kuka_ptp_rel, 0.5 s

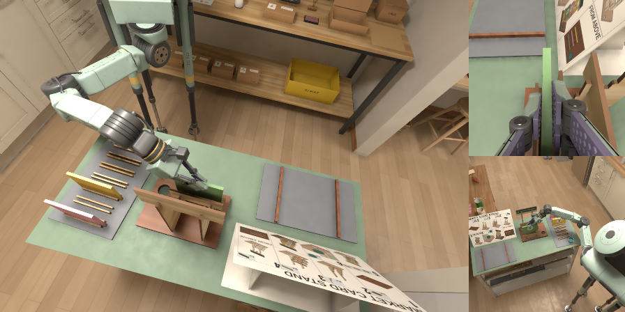R joints 47 93 -69 93 -72 68 -19, 819 140 181, 29 64 -71, 91 -41 0, 9. Torso joints 619. Base. Camera 1077 134 762, -49 17 -85, 16 98 10

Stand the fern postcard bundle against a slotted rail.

PTP_REL {A1 0.76, A2 -1.52, A3 -0.81, A4 1.33, A5 -0.97, A6 -1.43, A7 -0.29}
GRIP(6.0)
